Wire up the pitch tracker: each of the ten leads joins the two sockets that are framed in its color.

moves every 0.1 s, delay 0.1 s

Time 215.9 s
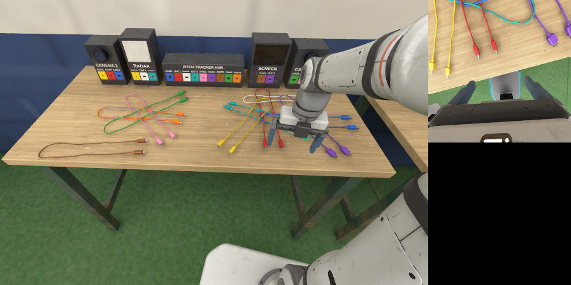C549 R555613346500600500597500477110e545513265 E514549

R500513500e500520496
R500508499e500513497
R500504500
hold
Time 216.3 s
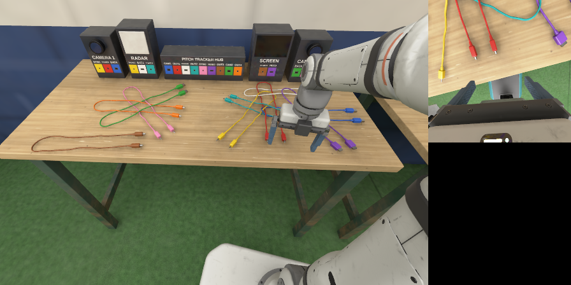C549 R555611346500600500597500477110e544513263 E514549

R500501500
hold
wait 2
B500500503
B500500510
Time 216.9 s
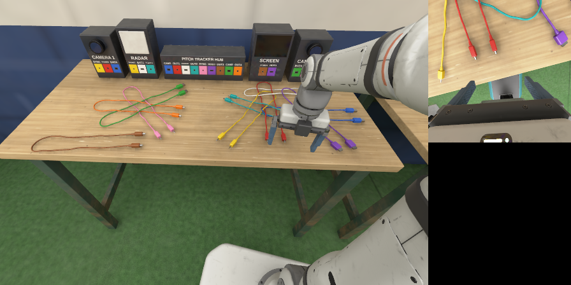C549 R555612346500600500597500477110e544513264 E514549

B500500520
B500500533
B500500545
R499500500 B500500556
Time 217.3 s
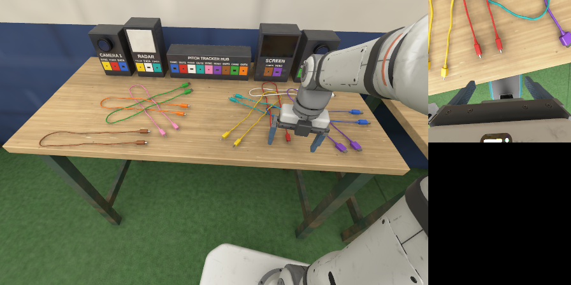C549 R555612346500600500597500477110e544513264 E514549

B501501566
B501501577
B501501587
R499500500 B501501594
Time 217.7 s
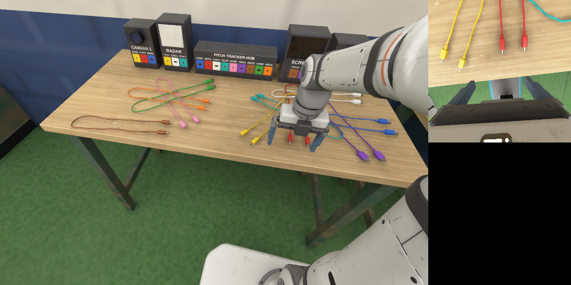C549 R555612346500600500597500477110e544513264 E514549

B501502600
B500502606
B501504613
R499501501500499500500 B501504616
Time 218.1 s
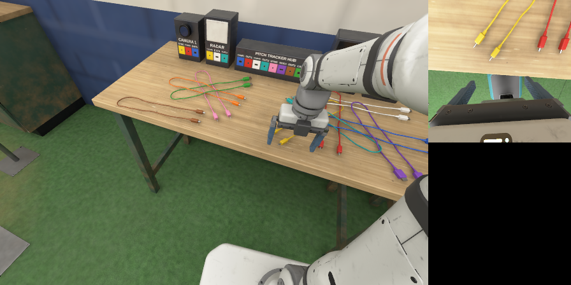C549 R555612346500600500597500477110e545513263 E514549

B500503617
B502506617
B502506614
B499504611
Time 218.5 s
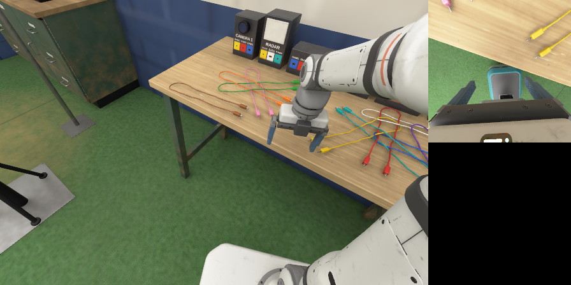C549 R555612346500600499597500478110e545513263 E514549

B500508605
B500508601
B498507599
B502511590
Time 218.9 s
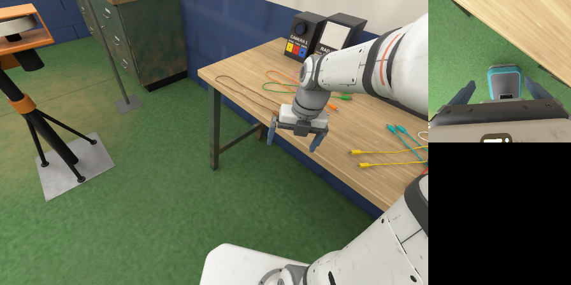C549 R554611347500600501597500478110e543513265 E513549

B501509581
B501509575
B502511565
R499502503 B500509555
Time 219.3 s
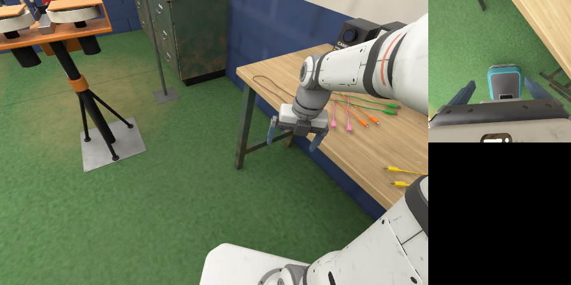C549 R555612346500600500597499478110e545512263 E514549

B500510548
R500500501500501500500 B501511538
B500510527
B500511517
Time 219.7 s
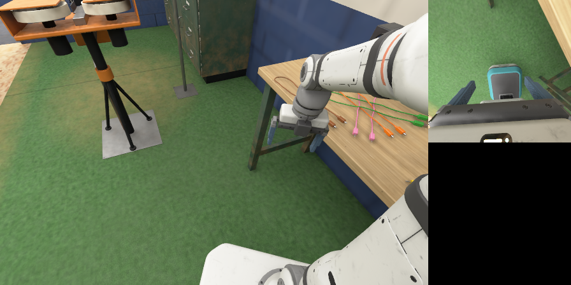C549 R555612347500600500597500477110e544513264 E514549

R501500500 B503511510
B511511505
B521511498
B529510488
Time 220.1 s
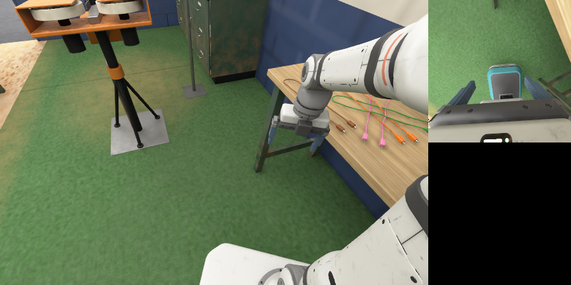C549 R556611346500600500597500477110e545513264 E514549

B536508484
B542508483
B547507482
B550506482
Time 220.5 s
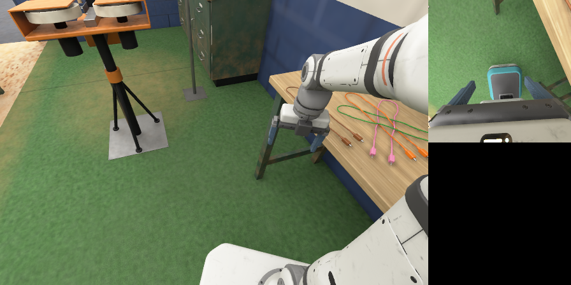C549 R555612346500600500597500477110e544513261 E514549

B552505482
B551505482
B549504481
R499500499 B545503481
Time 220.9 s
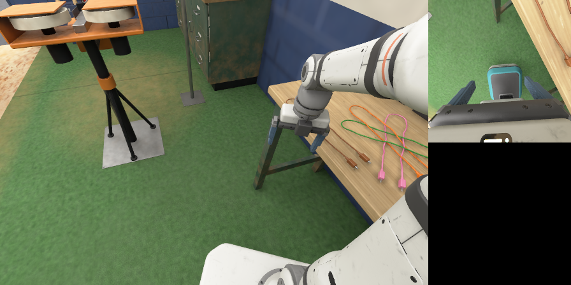C549 R555612346500600500597500477110e544513264 E514549

B540503481
B533502481
B525502481
B515502481
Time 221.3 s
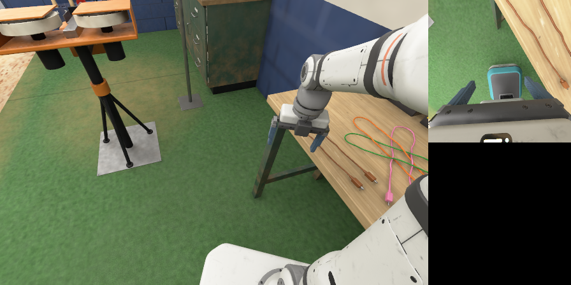C549 R555612346500600500597500477110e544513263 E514549

hold
B500502481
B499501479
R501500501 B499501470
